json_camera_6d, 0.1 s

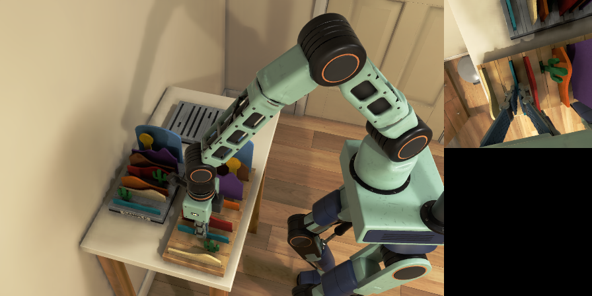R -51 214 1094, -2 65 76, 29 -72 63, 5. Base. Camera 1823, 0 -65 -76
{"arm": {"position": [-0.051, 0.214, 1.094], "rotation": [-0.958, -0.230, 0.171, 0.286, -0.724, 0.628], "gripper": 0.005}, "base": [0.000, 0.000, 0.000]}

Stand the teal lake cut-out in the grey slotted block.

{"arm": {"position": [-0.051, 0.206, 1.084], "rotation": [-0.958, -0.230, 0.171, 0.286, -0.724, 0.628], "gripper": 0.000}, "base": [0.000, 0.000, 0.000]}
